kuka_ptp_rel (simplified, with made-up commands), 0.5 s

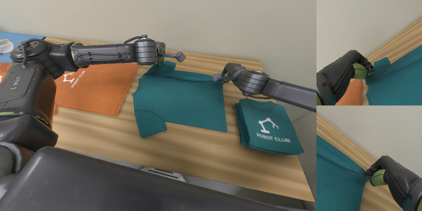R joints 87 49 -103 108 -155 56 -97, 584 -187 60, 33 1 -94, 94 5 33, 0, tips 14 39 124, 21 50 126, 2 49 125, -12 46 122, -27 49 110. L joints 84 39 -87 113 31 -79 81, 561 116 122, 31 0 -95, -95 -3 -31, 0, tips 16 -41 125, 21 -55 127, 4 -50 125, -12 -47 122, -27 -49 110. Torso joints 339. Base. Head 13 57. Camera 91 16 495, 53 13 -84, 23 -97 0

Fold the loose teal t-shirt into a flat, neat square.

R: PTP_REL {A1 -2.02, A2 2.54, A3 0.28, A4 5.55, A5 -7.07, A6 2.95, A7 4.32}
L: PTP_REL {A1 -2.11, A2 2.09, A3 -3.90, A4 10.35, A5 -9.06, A6 -5.36, A7 7.56}
SET_torso({t1 -1.9})
